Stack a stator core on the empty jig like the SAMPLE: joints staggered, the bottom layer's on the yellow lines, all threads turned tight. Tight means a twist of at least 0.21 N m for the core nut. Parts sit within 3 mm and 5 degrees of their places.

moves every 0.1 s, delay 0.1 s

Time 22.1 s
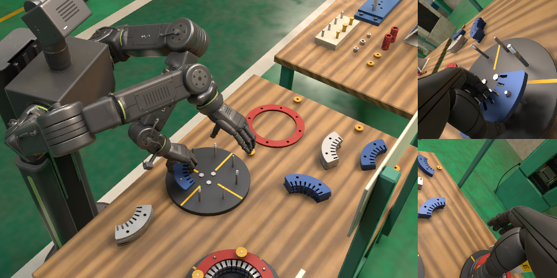C546 R514709450500600500594500467081t513490603i518589604m503590605r489590602l476588586e429664415 L478777481500600509401501490040t513488604i517435605m503435605r489434602l477439592e484685523

L499506501
L499506501
L499506501
L499506501
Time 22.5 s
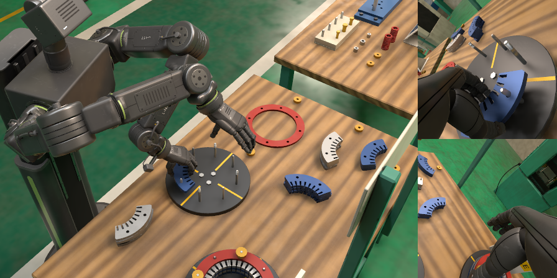C546 R514709450500600500594500467081t513490603i518589604m503590605r489590602l476588586e429664415 L478780481500600509401501490040t513488604i517435605m503435605r489434602l477439592e485687522

L499506501
L499506501
L499506501
L499506501
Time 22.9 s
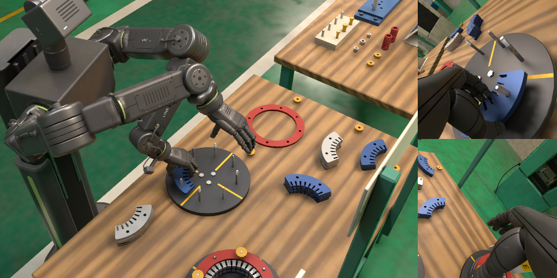C546 R514709450500600500594500467081t513490603i518589604m503590605r489590602l476588586e429664415 L478782481500600509401501490040t513488604i517435605m503435605r489434602l477439592e485688521

L499506501t499472493i501515497
L499506501
L499506501
L499505501
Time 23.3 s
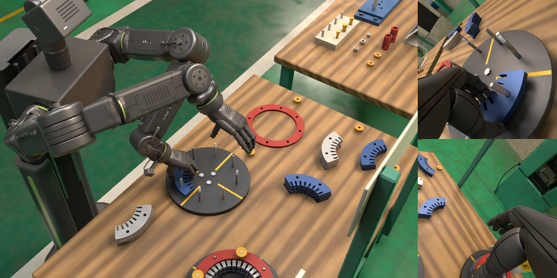C546 R514709450500600500594500467081t513490603i518589604m503590605r489590602l476588586e429664415 L478784480500600509401501490040t512488604i518435605m503435605r489434602l477439592e485690520

hold
hold
hold
Rt500502501i500498501m500497500r500497500l500498501 L499500501t500479496i500511498m500509497
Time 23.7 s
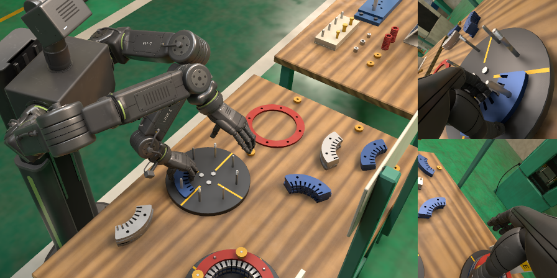C546 R514709450500600500594500467081t513490603i518589604m503590605r489590602l476588586e429664415 L478786480500600509401501490040t512488604i518435605m503435605r489434602l477439592e485692520

Rt500508501i500492501m500492500r500492500l500494503 Lt500493499i500504499m500503499r500501500
Rt500511501i500488501m500488500r500488500l500492504 Lt500501500i500499500m500499500r500499500l500499500
Rt500512500i500488500m500488500r500488500 Lt500501500i500499500m500499500r500498500l500498500
Rt500503500i500499500m500499500r500495500l501496502 Lt500501500i500498500m500498500r500497500l500497500
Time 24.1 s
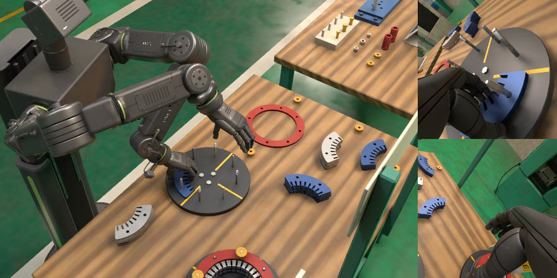C546 R514709450500600500594500467071t513497605i518580606m503582605r490582602l476582589e429664415 L478786480500600509401501490043t512490604i518434605m503434605r489434602l477439592e485692520

Rt500515500i500494500m500496500r500495500l501494502 Lt500501500i500498500m500498500r500497500l500497500
Rt500504500i500496500m500496500l500497501 Lt500505500i500495500m500494500r500495500l500493500
Rt500512500i500494500m500496500l500497501 L499499501t500507500i500492500m500492500r500493500l500489500
Rt500497500i500499500m500498500 Lt500505500m500495500r500495500
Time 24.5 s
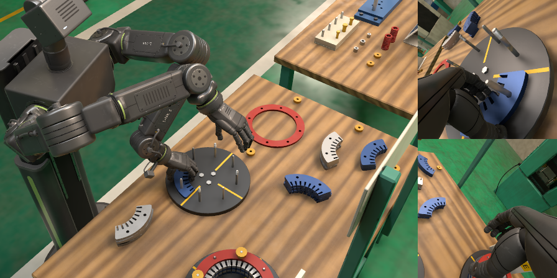C546 R514709450500600500594500467051t513509605i518572606m503574605r490573602l477576591e429664415 L478786480500600509401501490051t513494605i518430605m503429605r489429602l477432592e485692520

Ri500501500m500499500 Lt500501500i500497500
Ll500497499
hold
L499498501
L499492501m500499500
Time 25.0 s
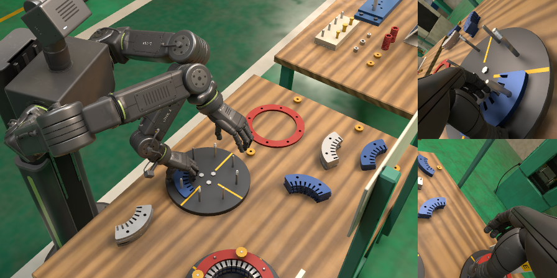C546 R514709450500600500594500467053t513507605i518572606m503573605r490573602l477575592e429664415 L478786481500600509401501490058t512496605i518425605m503426605r489425602l477424591e485692520

L499484501
L499469501
L500456501e489460512
L502446502500501500500e478442513
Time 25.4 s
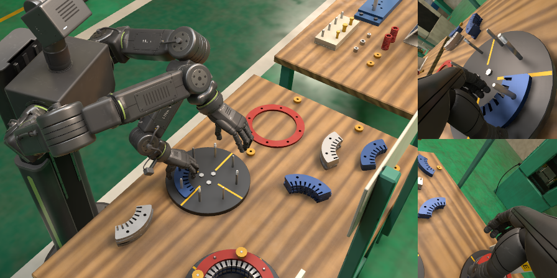C546 R514709450500600500594500467053t513507605i518572606m503573605r490573602l477575592e429664415 L478782481500600509401501490058t512496605i518425605m503425605r489425602l477424591e485689521

L505442505500502500500e468432516
L514440513500504500500e474438535
L526439524499508500500e484450558
L541439538499512500500e493463585
